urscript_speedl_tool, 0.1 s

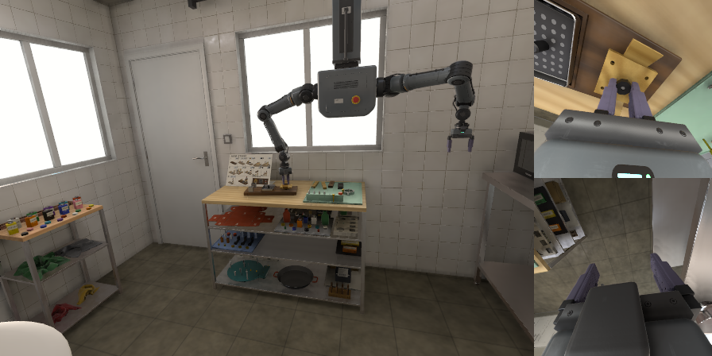R 1123 318 1601, 0 100 0, 95 0 -33, 94. L 109 576 2032, 0 100 -5, 100 0 8, 25. Base. Camera 655, -2 25 97, 100 7 0

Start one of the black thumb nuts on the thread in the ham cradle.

speedl(in_tool([0.000, 0.000, 0.000, 0.00, 0.00, 0.00]), a=5) # right
rq_move(0) # right
speedl(in_tool([-0.001, -0.001, 0.000, 0.18, -0.03, 2.07]), a=5) # left
rq_move(255) # left
set_base([0.000, 0.000, 0.00])
